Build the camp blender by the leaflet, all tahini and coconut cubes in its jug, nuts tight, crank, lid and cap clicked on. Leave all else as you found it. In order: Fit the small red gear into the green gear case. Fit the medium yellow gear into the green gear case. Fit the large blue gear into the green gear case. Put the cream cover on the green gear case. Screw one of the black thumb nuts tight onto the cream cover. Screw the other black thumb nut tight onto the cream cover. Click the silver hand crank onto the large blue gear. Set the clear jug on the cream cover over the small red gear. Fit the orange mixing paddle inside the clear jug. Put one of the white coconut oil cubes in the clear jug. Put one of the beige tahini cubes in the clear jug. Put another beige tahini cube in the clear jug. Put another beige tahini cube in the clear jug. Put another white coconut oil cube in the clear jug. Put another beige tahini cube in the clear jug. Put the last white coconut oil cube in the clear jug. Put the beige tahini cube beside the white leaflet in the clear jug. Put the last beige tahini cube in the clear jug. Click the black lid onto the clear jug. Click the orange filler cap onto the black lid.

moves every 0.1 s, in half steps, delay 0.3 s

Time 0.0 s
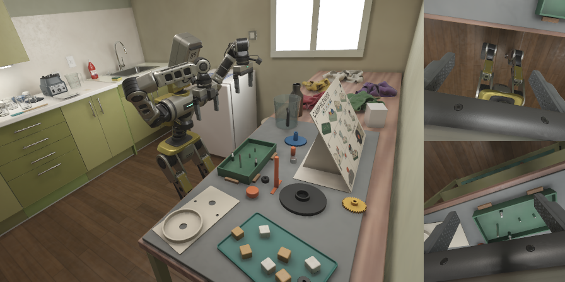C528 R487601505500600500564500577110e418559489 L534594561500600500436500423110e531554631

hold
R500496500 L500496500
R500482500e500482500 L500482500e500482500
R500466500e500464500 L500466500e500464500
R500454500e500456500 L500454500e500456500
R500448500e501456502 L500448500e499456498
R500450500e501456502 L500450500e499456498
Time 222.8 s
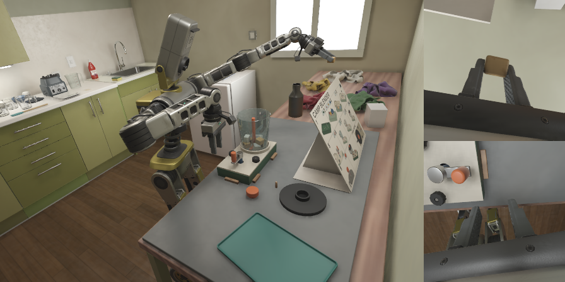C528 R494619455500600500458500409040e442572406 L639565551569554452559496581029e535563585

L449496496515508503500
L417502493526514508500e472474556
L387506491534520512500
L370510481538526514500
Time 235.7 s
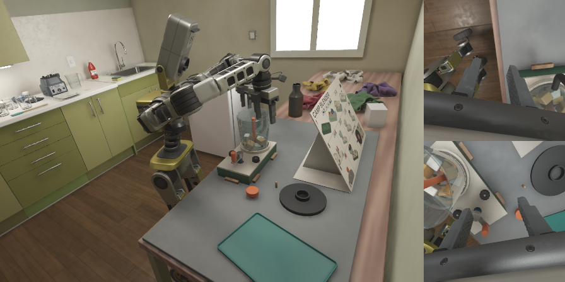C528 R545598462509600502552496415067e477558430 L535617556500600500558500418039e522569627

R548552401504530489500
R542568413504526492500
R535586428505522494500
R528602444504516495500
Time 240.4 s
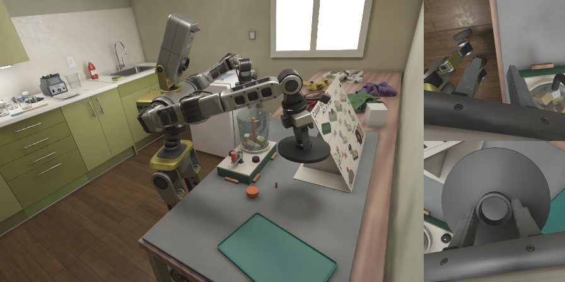C528 R565596421524597502509500400049e485564434 L535617556500600500558500418039e523569627

R471416532
R464444535
R465478537
R468498537502498499500
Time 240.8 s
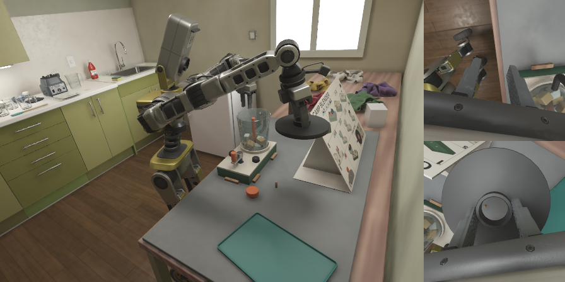C528 R563580423524597502510500400049e488558443 L535617556500600500558500418039e523569627

R468500540
R460506553501498502500
R450518576501496502500e454494462
R445528592500496500500
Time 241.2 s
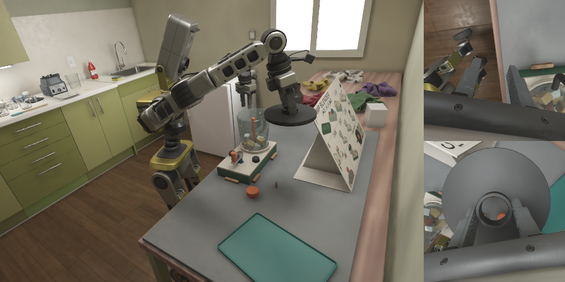C528 R555575433525597502511500401049e476553432 L535617556500600500558500418039e522569627

R444534605500496500500
R452536612501496502500
R461538618501494502500
R472538622
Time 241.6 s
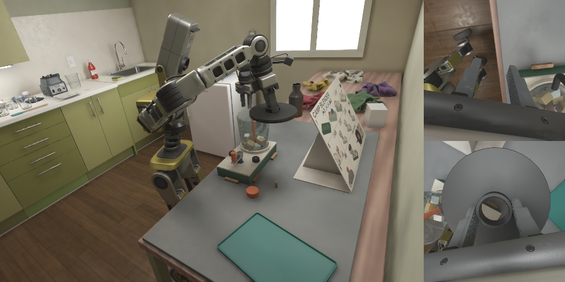C528 R545580448525597502513499401049e469552426 L535617556500600500558500418039e522569627

R481538623501496502500e529486535
R488536620501496502500e537482545
R496532614500496500500
R500530596502496499500
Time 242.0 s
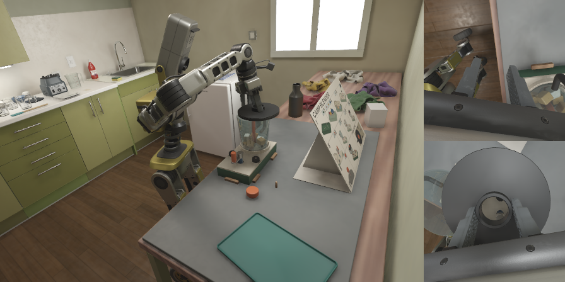C528 R537589477524597504516500401049e471551429 L535617556500600500558500418039e522569627

R503524566
R502514536
R501504514
hold
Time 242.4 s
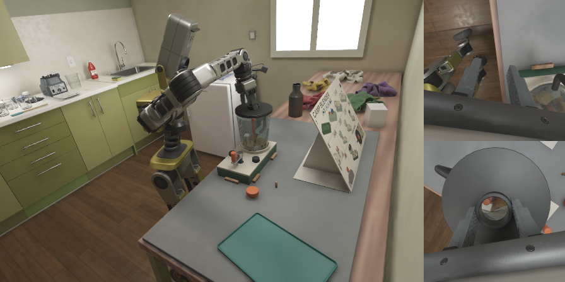C528 R537595496524597504518500402049e478549437 L535617556500600500558500418039e523569627

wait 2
R500500500
hold
R497504500
R497510500
R500518500
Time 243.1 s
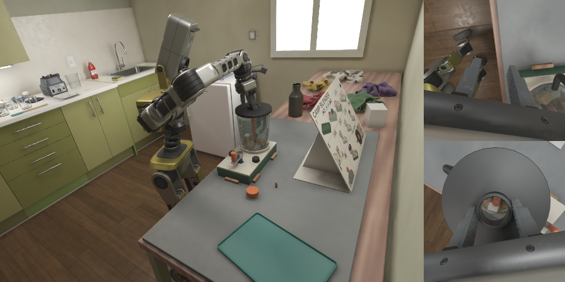C528 R537596500524597505519500402049e480549440 L535617556500600500558500418039e523569627

R500526500
R500524500
R500518500
R500508500
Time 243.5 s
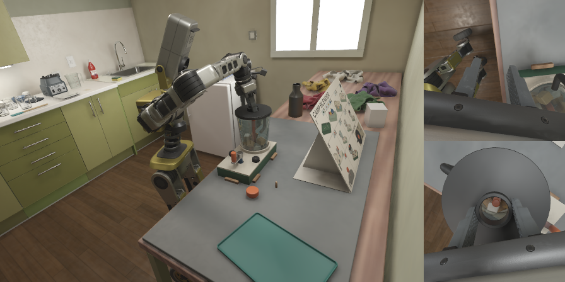C528 R537600500524597505519500402049e480550439 L535617556500600500558500418039e522569627

hold
hold
R500508500
R501516502
R503524500
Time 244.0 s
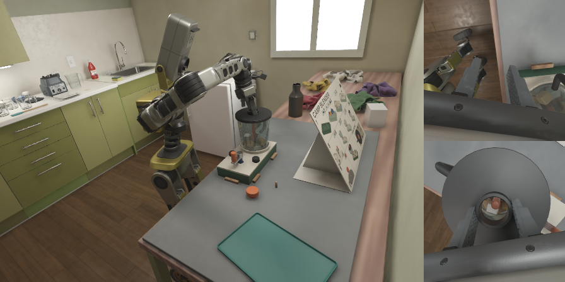C528 R536602500524597504519500402049e481551439 L535617556500600500558500418039e522569627

R503532500
R504538502
R506544501500498503500
hold
R504544502
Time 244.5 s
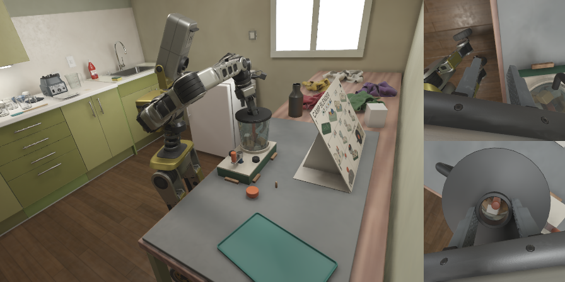C528 R537602500525597505518500402049e481551439 L535617556500600500558500418039e523569627

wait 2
R501522502
R500506500499498506518
R498502501
R498502501
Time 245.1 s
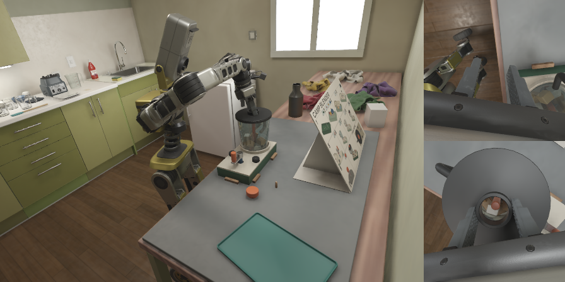C528 R537602500526597505518500402049e481551438 L534617556500600500558500418039e523569627

hold
R500498500500500500500
R500488500
R500474497
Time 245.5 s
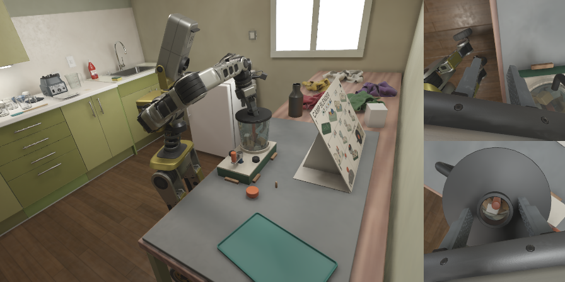C528 R537602500524597505519500402067e481551439 L535617556500600500558500418039e522569627

R497464482501500502500
R492462463501502504500
R488476431499504506500e467498467
R484496407499504508497e460510450
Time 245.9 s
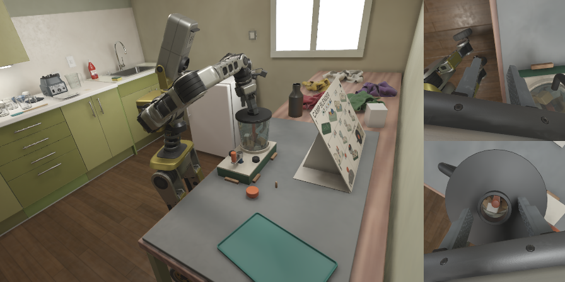C528 R536599499524597504519500402067e481550439 L535617556500600500558500418039e522569627

R482516391498504511500e458522442
R479532387497504512500
R482550393498504511500
R483566402498504511500
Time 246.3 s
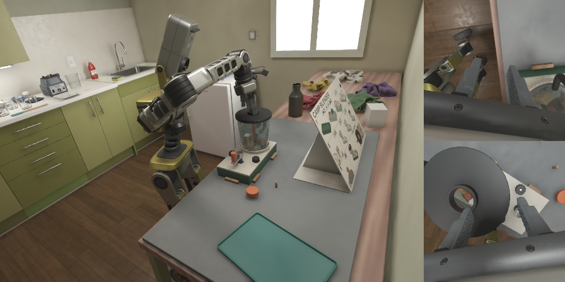C528 R534595483519598504517501401064e474550432 L535617556500600500558500418039e522569627

R485578411497504510500
R485586418496504508500
R485590421498504507500
R487590420499504508500e472540473
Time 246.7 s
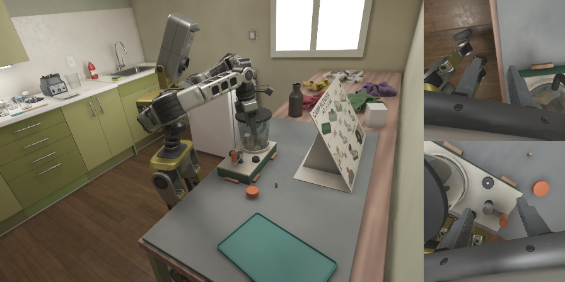C528 R529609458510600502513501401064e464561418 L535617556500600500558500418039e522569627

R487590420499504508500e476536478
R487588424498502507500
R489582436499502506500
R491574452498502504500
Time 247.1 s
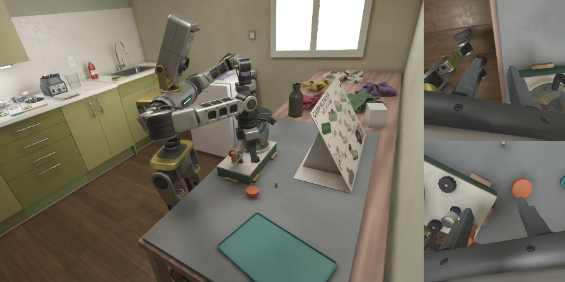C528 R526626443504600501511501401064e459569413 L535617556500600500558500418039e522569627

R495554471
R499534488498500501500
R500516497
hold
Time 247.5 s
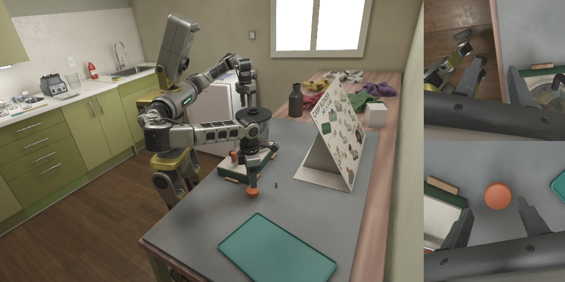C528 R524644430500600500509500400064e456577409 L535617556500600500558500418039e522569627

hold
hold
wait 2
R500498500
hold
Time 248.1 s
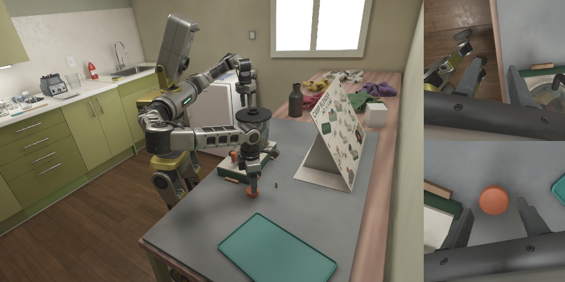C528 R524646429500600500509500400064e456578409 L535617556500600500558500418039e522569627

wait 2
R500508500
R501520502
R501530502
R501534502
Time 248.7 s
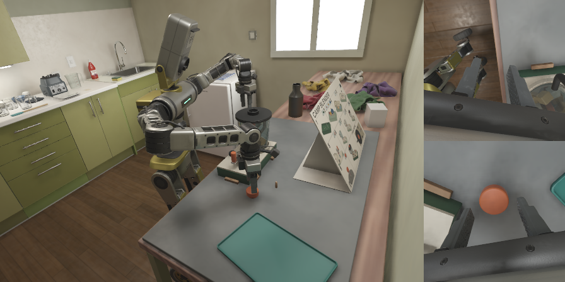C528 R524646429500600500509500400064e456578409 L535617556500600500558500418039e522569627

R500530500
R500520500
R500510500
hold
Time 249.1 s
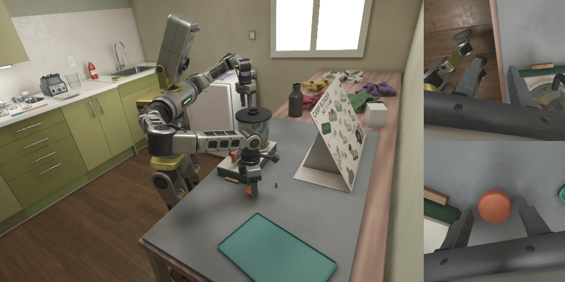C528 R524653430500600500509500400064e457580409 L535617556500600500558500418039e522569627

hold
R500500500500500500460
R500500500500500500460
R500500500500500500460
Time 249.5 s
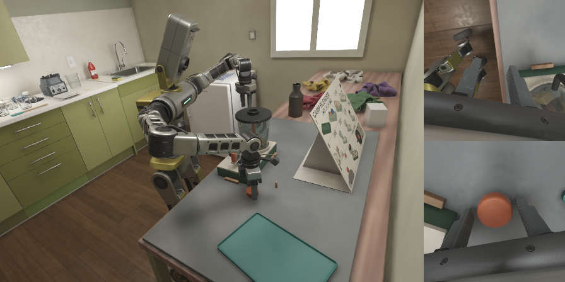C528 R524654430500600500509500400064e457581409 L535617556500600500558500418039e522569627

R500500500500500500490
R500500500500500500490
R500500500500500500490
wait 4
R500484500
R500466500
R500442507e494472502
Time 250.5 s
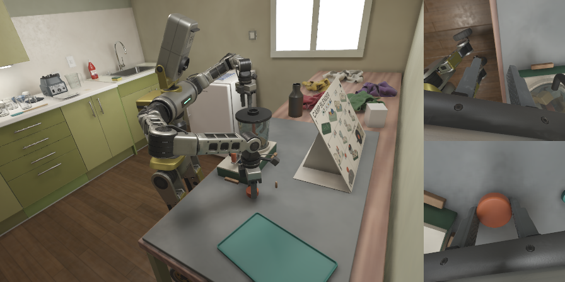C528 R524654430500600500509500400046e457581409 L535617556500600500558500418039e522569627

R502422519
R506408538
R511404557500498500500
R513402573500496500500
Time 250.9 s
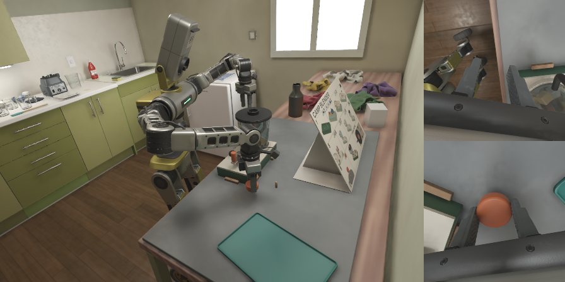C528 R524645431500600500509500400046e457578409 L535617556500600500558500418039e522569627

R515402582
R514402585501496502500e538446539
R514402585e538442546
R514402585500496500500
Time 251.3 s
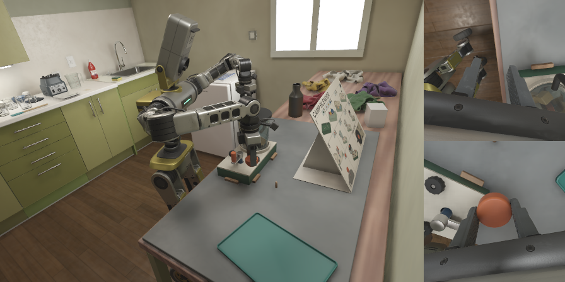C528 R527622446500600499511499401046e462567414 L535617556500600500558500418039e522569627

R517406588
R517418595500496500500
R518432602502496499500
R519452611502496499500
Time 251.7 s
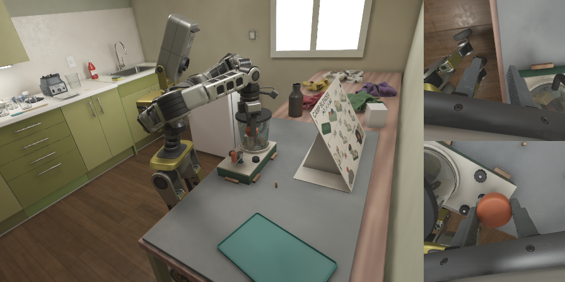C528 R530603462500600499514499401046e468558422 L535617556500600500558500418039e522569627

R521470613500494500500
R519492601
R514508577e528492554
R507518545502498499500e516498528
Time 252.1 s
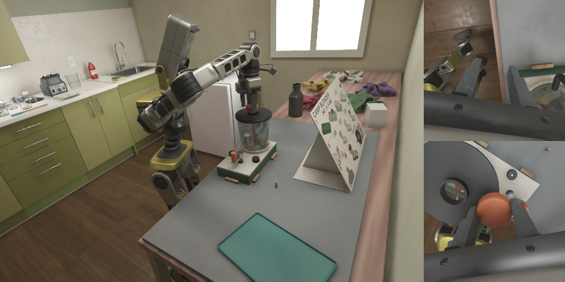C528 R534590485500600500517500401046e478550437 L535617556500600500558500418039e522569627

R503520518e508504507
R502516503e502504499
hold
hold
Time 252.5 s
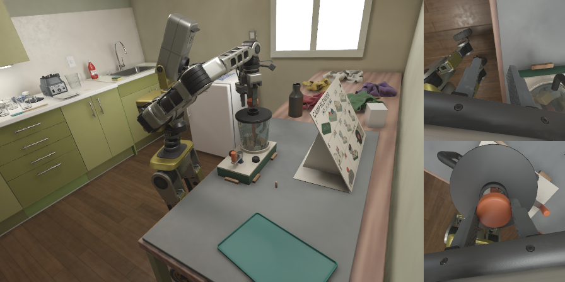C528 R536591500500600500519500402046e485548450 L535617556500600500558500418039e523569627

hold
R500504500
R500510500
R500518500
R500524500
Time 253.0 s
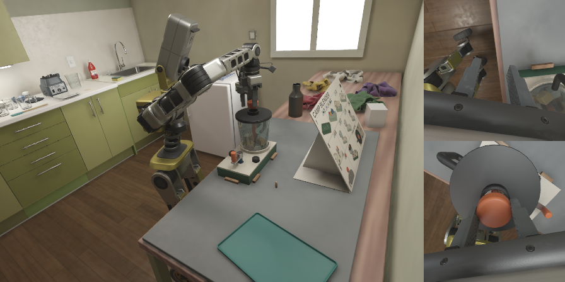C528 R536593500500600500519500402046e486548449 L535617556500600500558500418039e522569627

R499522498
R502516499
hold
hold
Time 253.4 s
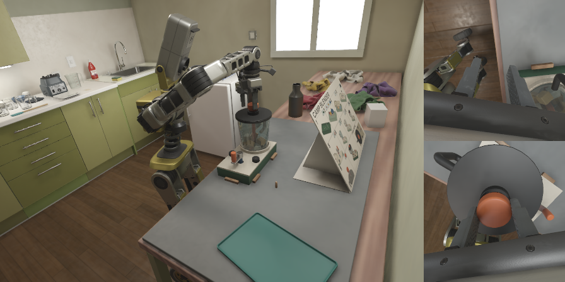C528 R536596500500600500519500402046e486549449 L535617556500600500558500418039e522569627

hold
R500500500500500500518
hold
hold
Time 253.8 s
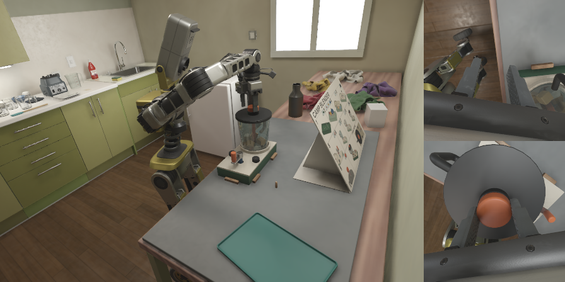C528 R537598499500600500519500402046e486550448 L535617556500600500558500418039e522569627

hold
R500494500
R500484500
R498476501
R498474501
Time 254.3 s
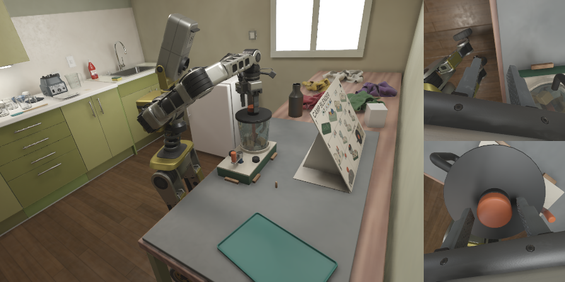C528 R537598499500600500519500402064e486550448 L535617556500600500558500418039e522569627

R500480500
R500488500
hold
hold
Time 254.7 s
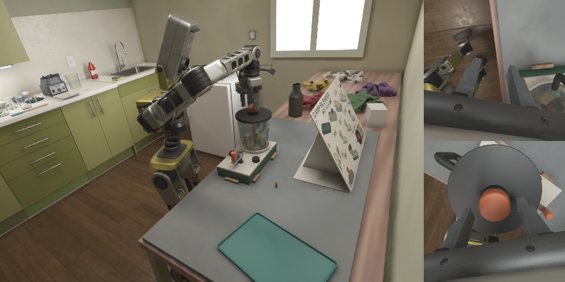C528 R536593500500600500519500402064e486548449 L535617556500600500558500418039e522569627

R500502500500500500460
R500502500500500500460
R499502498500500500460
R499502498500500500476
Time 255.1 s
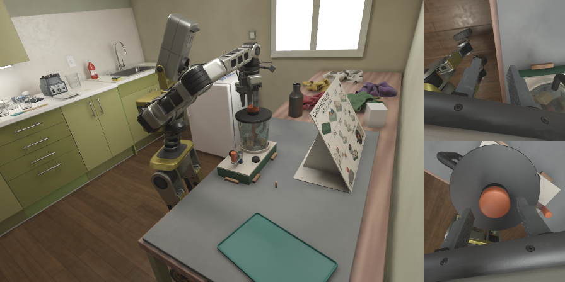C528 R536592500500600500519500402064e486548449 L535617556500600500558500418039e522569627

hold
hold
hold
hold
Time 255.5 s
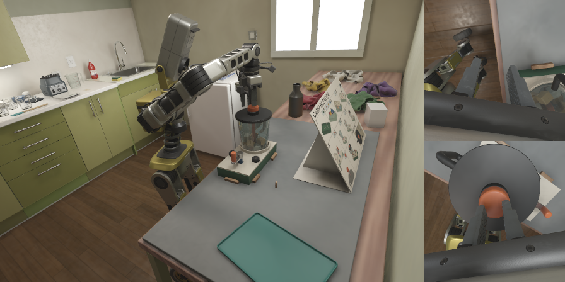C528 R536593499500600500519500402024e485548449 L535617556500600500558500418039e522569627

hold
hold
hold
R500508500
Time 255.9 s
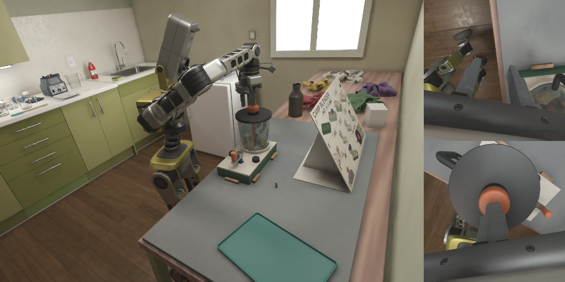C528 R536593499500600500519500402000e485548449 L535617556500600500558500418039e522569627

R500516500
hold
R500504500
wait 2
R500510500
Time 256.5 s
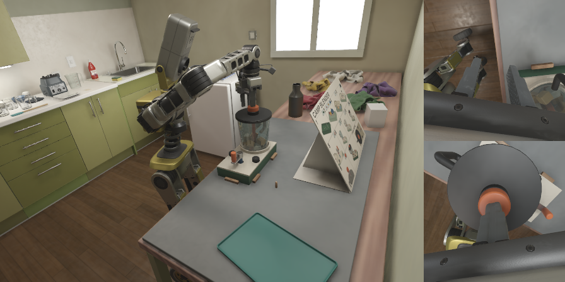C528 R536594499501600500519500402000e486549449 L535617556500600500558500418039e522569627

R500516500
R500522500
R503528500
R503534500
R503540500
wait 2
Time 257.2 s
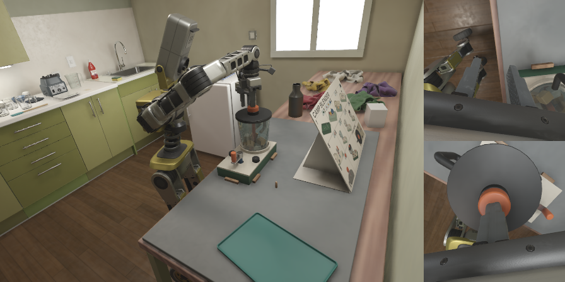C528 R536595499501600500519500402000e486549448 L535617556500600500558500418039e523569627

R503530500
R503518500
R503508500
R499496498501500502540
R490486490500500500540
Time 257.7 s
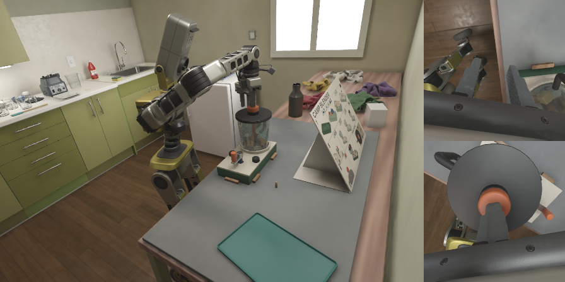C528 R536595499501600500519500402000e486549448 L535617556500600500558500418039e523569627

R475476477500500500540
R453464455500500500540
R435458439500500500540
R427460430500500500540
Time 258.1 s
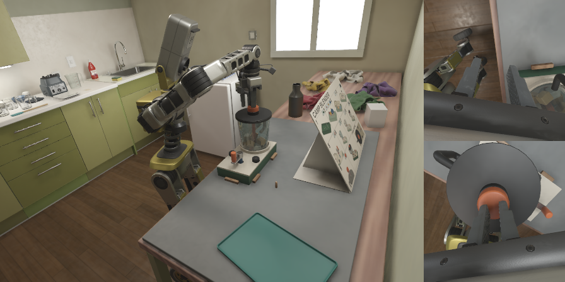C528 R536593499500600500519500402031e485549448 L535617556500600500558500418039e522569627

R427470430500500500530e430494435
R442482444e441498449
R459492463
R481498482
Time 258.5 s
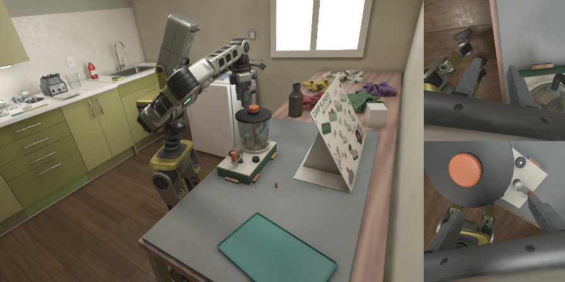C528 R523585487500600500519500402109e474546436 L535617556500600500558500418039e522569627

hold
hold
hold
hold
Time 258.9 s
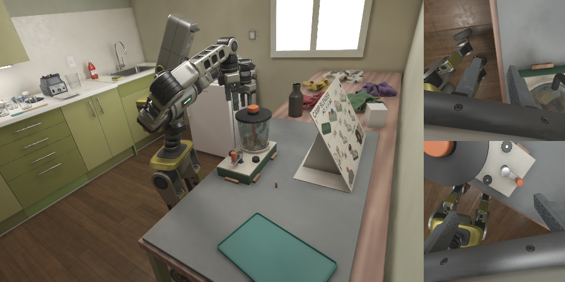C528 R513583478501600500519500402110e465546428 L535617556500600500558500418039e522569627

R500500500
hold
hold
hold
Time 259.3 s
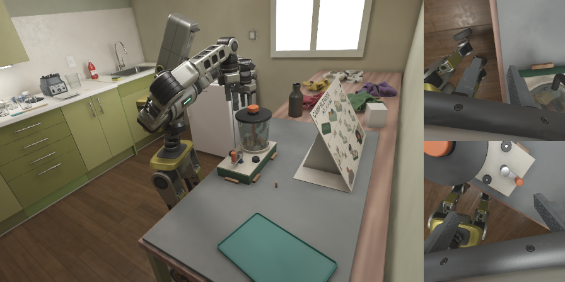C528 R514583478500600500519500402110e465546428 L535617556500600500558500418039e522569627

hold
hold
hold
hold
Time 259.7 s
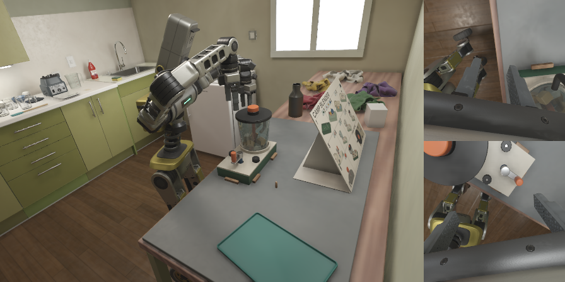C528 R514583478500600500519500402110e465546428 L535617556500600500558500418039e522569627

hold
hold
hold
hold
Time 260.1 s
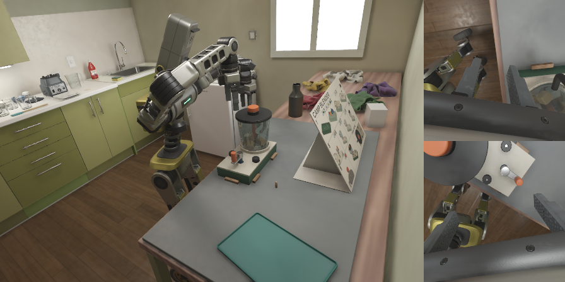C528 R514583478500600500519500402110e465546428 L535617556500600500558500418039e522569627

done
